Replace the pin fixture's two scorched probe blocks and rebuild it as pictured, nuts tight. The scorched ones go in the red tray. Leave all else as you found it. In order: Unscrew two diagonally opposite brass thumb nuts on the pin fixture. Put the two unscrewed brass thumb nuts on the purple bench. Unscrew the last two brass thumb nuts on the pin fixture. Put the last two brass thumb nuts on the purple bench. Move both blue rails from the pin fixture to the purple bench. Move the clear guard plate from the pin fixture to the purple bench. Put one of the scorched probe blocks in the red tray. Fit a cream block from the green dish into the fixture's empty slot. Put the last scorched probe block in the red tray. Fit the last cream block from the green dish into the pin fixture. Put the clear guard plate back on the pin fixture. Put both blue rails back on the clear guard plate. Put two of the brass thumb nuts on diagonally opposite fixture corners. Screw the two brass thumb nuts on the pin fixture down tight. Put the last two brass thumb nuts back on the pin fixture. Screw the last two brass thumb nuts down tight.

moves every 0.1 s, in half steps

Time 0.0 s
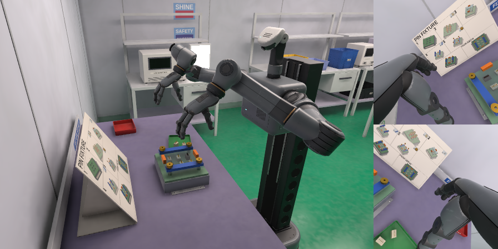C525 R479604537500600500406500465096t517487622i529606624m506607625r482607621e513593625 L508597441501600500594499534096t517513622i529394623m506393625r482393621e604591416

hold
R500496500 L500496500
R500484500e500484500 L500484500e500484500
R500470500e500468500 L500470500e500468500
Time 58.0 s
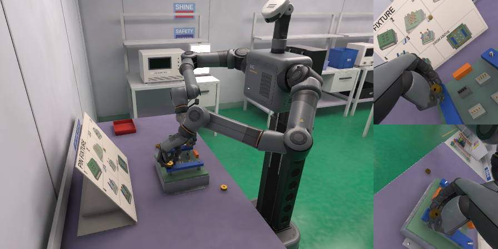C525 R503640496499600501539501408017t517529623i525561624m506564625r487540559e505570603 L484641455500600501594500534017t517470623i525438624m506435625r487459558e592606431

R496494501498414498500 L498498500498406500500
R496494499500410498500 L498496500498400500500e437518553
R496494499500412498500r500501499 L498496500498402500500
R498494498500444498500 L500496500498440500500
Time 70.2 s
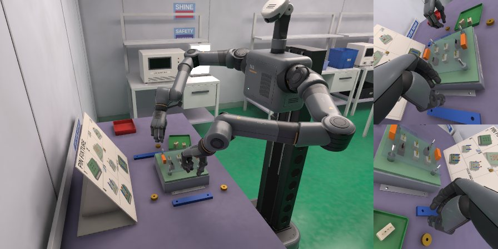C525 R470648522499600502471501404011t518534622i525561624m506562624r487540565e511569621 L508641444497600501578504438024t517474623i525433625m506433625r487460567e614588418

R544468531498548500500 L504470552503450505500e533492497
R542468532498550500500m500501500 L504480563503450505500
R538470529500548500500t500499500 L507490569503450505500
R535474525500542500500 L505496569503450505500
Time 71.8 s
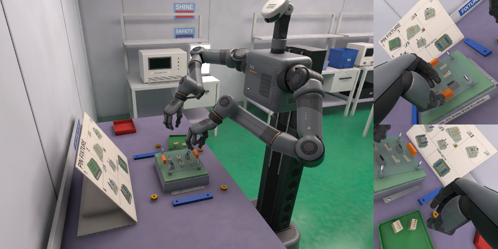C525 R484637532500600500425500434020t517528624i525565624m506565625r487540567e520568636 L510638481488599497595512529025t517474623i525433625m506433625r487460567e606615433

L502532498500502500500
L502534498
L502528498
L500518500500498500500
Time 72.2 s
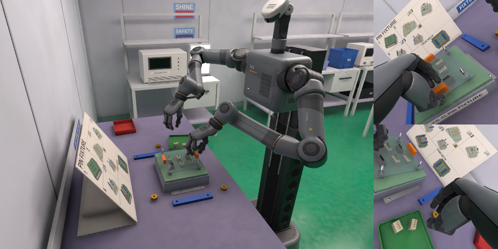C525 R484637532500600500425500434020t517528624i525565624m506565625r487540567e520568636 L511645481488599497595512529025t517474623i525433625m506433625r487460567e609616434

L500508500t500498500i500502500m500503500
R500500500 Lt500495500i500504500m500505500
L500500500500502500500i500504500m500505500
Lt500496500i500505500m500505500
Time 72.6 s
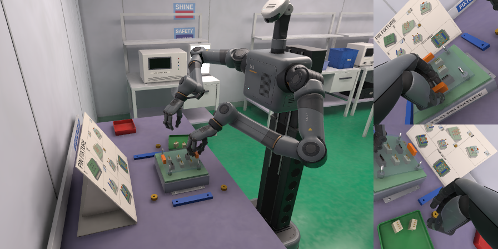C525 R484637532500600500425500434020t517528624i525565624m506565625r487540567e520568636 L511645481488599497595512529016t517470623i525437625m506437625r487460567e609616434

Lt500496500i500505500m500505500
Li500505500m500505500
Lt500496500i500505500m500501500
Lt500493498i500504499m500504498
Lt503476490i499512495m500512493r500499498
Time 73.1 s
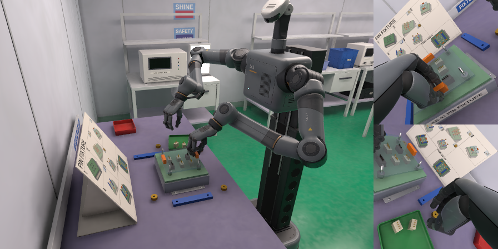C525 R484637532500600500425500434020t517528624i525565624m506565625r487540567e520568636 L511645481488599497595512529010t517467624i525441625m506440625r487460567e609616434

Lt505461479i498520490m500520488r500500497
Lt507458475i498523489m500522487
L502498500499500504500m500523488r500500497
L504496501494500515500i498523489r500500497
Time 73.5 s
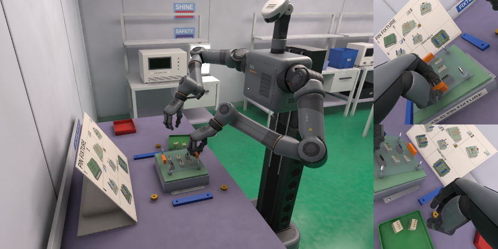C525 R484637532500600500425500434020t517528624i525565624m506565625r487540567e520568636 L511645481488599497595513528006t517464622i525441624m506441624r487460563e610616434

L504494501492500525500t507460476m500523487r500500497
L504494501494500519500r500500497e521498497
hold
Lt507461477i498525488m500524486r500499497
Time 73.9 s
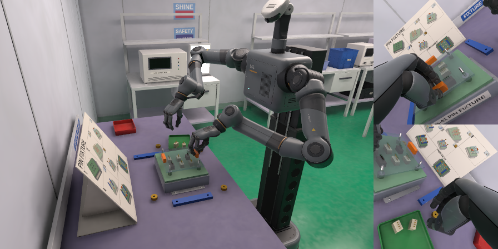C525 R484637532499600500425500434020t517528624i525565624m506565625r487540567e520568636 L511644481476597492593525528006t517463622i525441625m506441625r487460560e614616434

hold
hold
L500494500500500502500r500499499
L500490500
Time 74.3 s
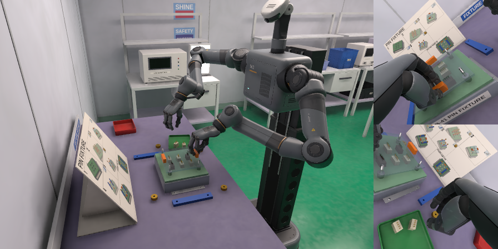C525 R484637532500600500425500434020t517528624i525565624m506565625r487540567e520568636 L511644481476597493593525528006t517463622i525441625m506441625r487459557e614616434

L500488500
L500488500
L500488500
L500486500500500502500
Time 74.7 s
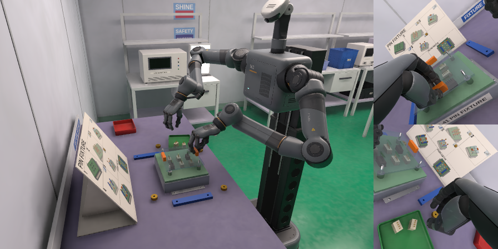C525 R484637532500600500425500434020t517528624i525565624m506565625r487540567e520568636 L511642481476597493593525528006t517463622i525441625m506441625r487458557e613616433

L502486500
L502488500
L500488500
L500488500
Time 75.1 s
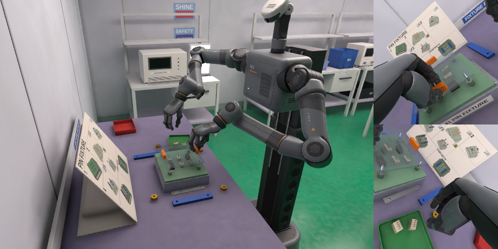C525 R484637532500600500425500434020t517528624i525565624m506565625r487540567e520568636 L511640481476597493593526527006t517463622i525441625m506441625r487458557e613616433

L500488500
L500488500
L500488500
L502490500
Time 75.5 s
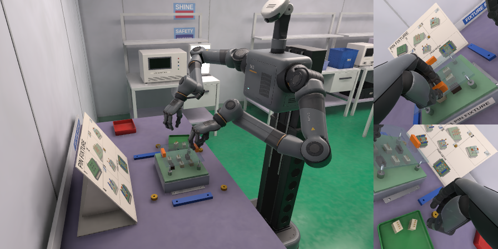C525 R484637532500600500425500434020t517528624i525565624m506565625r487540567e520568636 L511637481475597493593526527006t517463622i525441625m506441625r487458557e612615433

L502494500500500502500
hold
hold
L506496481t508462478m500525485r500499499
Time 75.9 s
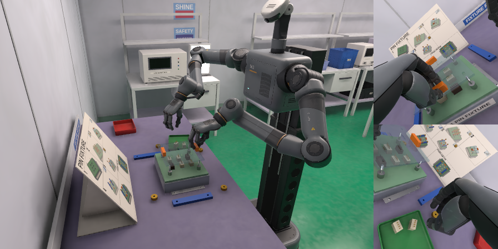C525 R484637532500600500425500434020t517528624i525565624m506565625r487540567e520568636 L511637481475597492593526527006t517463622i525441625m506441625r487458557e612615433

L511492460
L519488437e548460468
L524486421e562444463
L526484412
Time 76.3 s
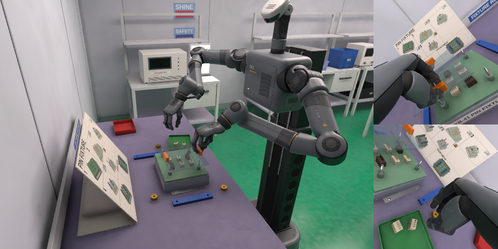C525 R484637532500600500425500434020t517528624i525565624m506565625r487540567e520568636 L515635468475597493593526527006t518463622i525440625m506442625r486457556e623607426

L528484406500498500500
L528490406
L528500404498500500500
L528516406
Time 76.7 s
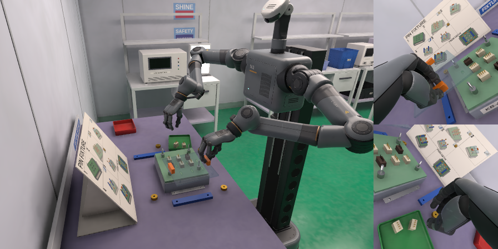C525 R484637532500600500425500434020t517528624i525565624m506565625r487540567e520568636 L521633447476597493593525528006t518464622i525440625m506442625r486457556e639591422

L527530410
L526544416
L523552419e529486509
L522558421e521498509
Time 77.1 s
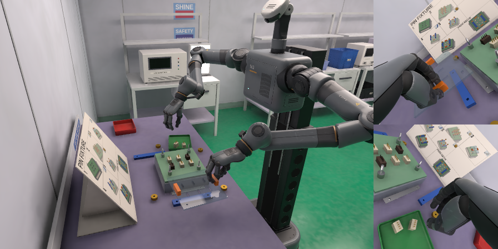C525 R484637532500600500425500434020t517528624i525565624m506565625r487540567e520568636 L526642428476597492593525527006t518464622i525440625m506442625r486457556e648584423

L522558423e514510509
L523556425500500500500e510514509
L522552431t505462478i498526487m500523485
L517546444
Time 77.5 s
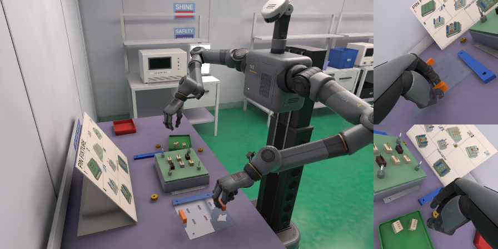C525 R484637532500600500425500434020t517528624i525565624m506565625r487540567e520568636 L531655411476597493593525527006t518464622i525440625m506442625r486457556e650586425

L511538461
L507532479498500500500
L502528492t504470486i498520491m500518490
L500518500500500500500t501489497i499507498m500507497
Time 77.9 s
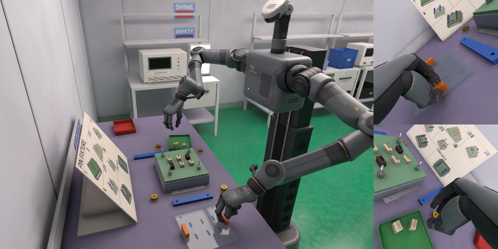C525 R484637532500600500425500434020t517528624i525565624m506565625r487540567e520568636 L533663405477597492593525527006t518464622i525440625m506442625r486457556e649590426

L500506502t500501500i500499500m500499500
Lt500501500i500499500m500499500
Lt500502500i500499500m500499500
Lt500502500i500498500m500498500
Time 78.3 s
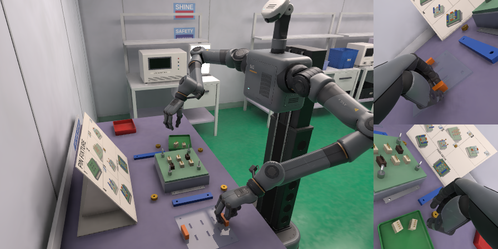C525 R484637532499600500425500434020t517528624i525565624m506565625r487540567e520568636 L533663405476597492593525527011t518466623i525438625m506439625r486457556e649591426

Lt500505500i500495499m500494499r500501502
Lt500509500i501493499m500492499r500501505
Lt499507500i500496499m500495499r500501505
Lt499504501m500498500r500501505
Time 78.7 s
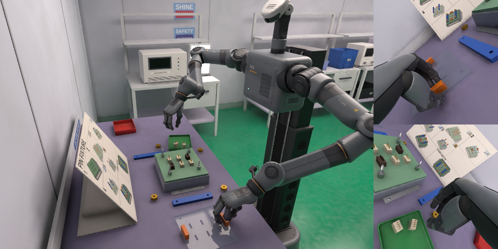C525 R484637532500600500425500434020t517528624i525565624m506565625r487540567e520568636 L533664406477597492593525527025t517474623i525432624m506432624r487458560e649591426

R504498491500504500500 L500490500r500501505
R510496476500506500500 L500472500r500501505
R516494457498510502500 L498466498501500496500t500497500m500501500
R522490439497514505500 L497474497505500487500t500499500i500501500
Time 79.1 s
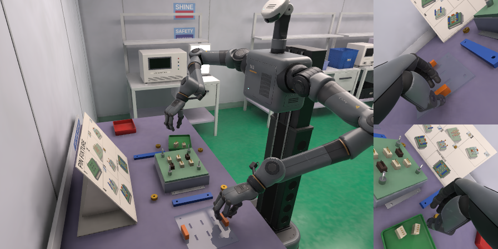C525 R486636527499600499422499437020t517528624i525565624m506565625r487540567e517571632 L533659405478597493593524527025t517474624i525432624m506433625r487459566e649586424

R527488426497518505500 L497482497506498483500
R529488416497520505500 L497488497506498485500
R532490413496522507500e465534404 L500494498504500491500
R535492412498520508500e471530395 L502496498501500496500
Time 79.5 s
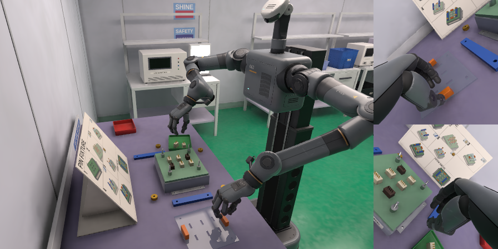C525 R492634509495600497413494450020t517528624i525565624m506565625r487540567e509579614 L532656405488599497595513529024t517473624i525433624m506433624r487459566e643575420

R534498413498518508500e480528391
R534506413496520507500e490530391
R530518423496520507500e501530398
R523530437498518508500e508528413
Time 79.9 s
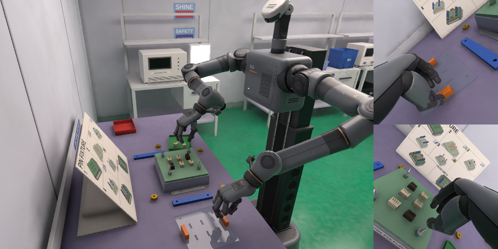C525 R499635490490599496407489464020t517528624i525565624m506565625r487540567e507586591 L533656405488599496595512529024t517473624i525433624m506433624r487459566e643575420

R516534457499514506500
R512530474497510503500
R507520489498506502500
hold
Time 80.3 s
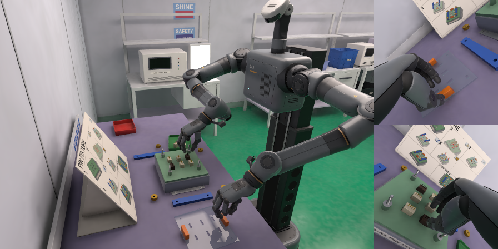C525 R502642484487599496405487472020t517528624i525565624m506565625r487540567e509591581 L533656405488599496595512529024t517473624i525433624m506433624r487459566e643575420

R500502500
hold
hold
R498514500
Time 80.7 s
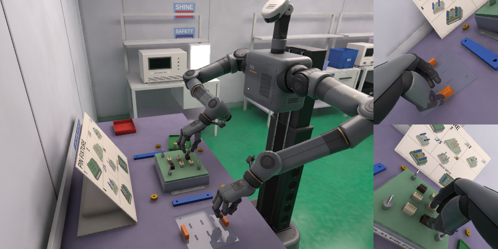C525 R502642483487599496405487472020t517528624i525565624m506565625r487540567e509591581 L533656405488599496595512529024t517473624i525433624m506433624r487459566e643575420

R498530502
R500534502
R500528500
R500516500500498502500
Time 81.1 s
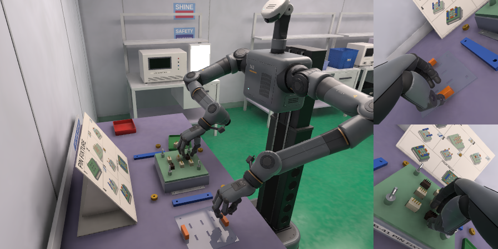C525 R502648484487599496405487472020t517528624i525565624m506565625r487540567e510594580 L532656405488599496595512529024t517473624i525433624m506433624r487459566e643575420

R500506500t500503500i500498500m500497500
R500502500t500505500i500496500m500495500
Rt500505500i500496500m500495500
R500500500500502500500t500505500i500496500m500495500
